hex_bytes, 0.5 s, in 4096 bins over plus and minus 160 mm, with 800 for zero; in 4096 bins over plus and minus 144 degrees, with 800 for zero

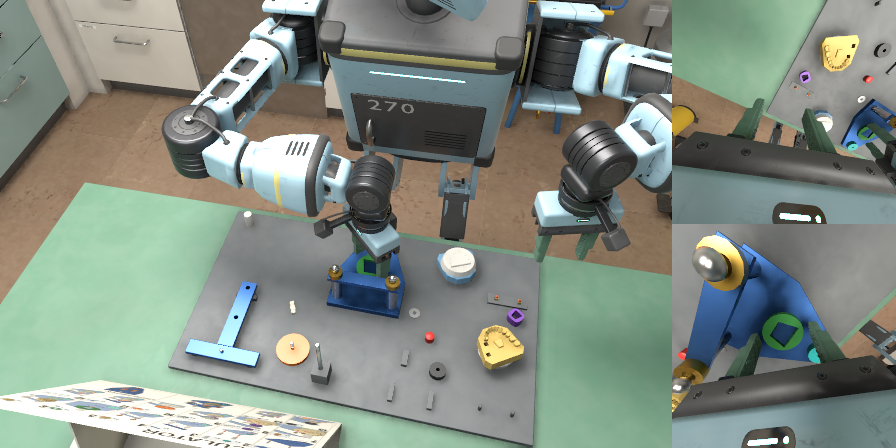R 21 896 650, 0 100 1, -51 -1 86, 67. L 316 767 565, 0 100 0, -100 0 -3, 54. Base. Camera 1843, -4 77 64, 100 5 0

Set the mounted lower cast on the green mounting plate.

ADFABA5EA80280373764C9A99F49E880280358D465800800800
